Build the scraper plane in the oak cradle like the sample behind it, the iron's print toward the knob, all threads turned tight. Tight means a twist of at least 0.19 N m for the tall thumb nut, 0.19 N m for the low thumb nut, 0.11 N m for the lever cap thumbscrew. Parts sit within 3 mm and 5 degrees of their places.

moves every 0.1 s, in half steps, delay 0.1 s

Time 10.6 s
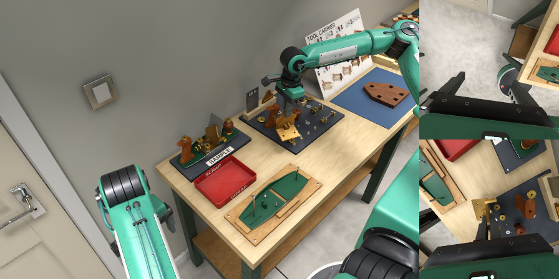C544 R552684464494600493477506597006e648625488 L452661332501600499572500570110e493635254

R480504388483574505500e477476486
R482504389479574506500e477474484
R482504389478574504500e472472481
R480504390476574502500e466470478
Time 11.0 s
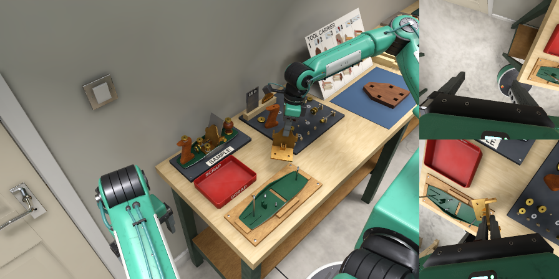C544 R549686443485598486525518595006e644621486 L452661331501600499572500570110e493635254

R480506390476570500500e459468473
R481510394478558500500e454468470
R484512399482544501500e449470466
R487516415488528500500e450476468
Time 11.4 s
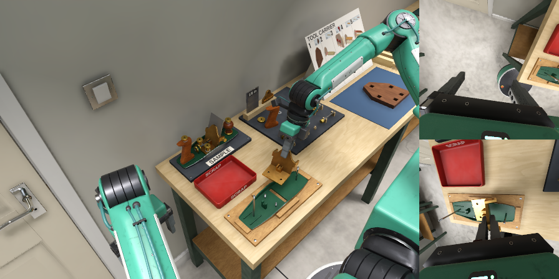C544 R544689417475595479567532567006e633612478 L452661331501600499572500570110e493635254

R490520435492514499500e452486472
R495526460496506501500e465498484
R501528482e477506494
R503522495
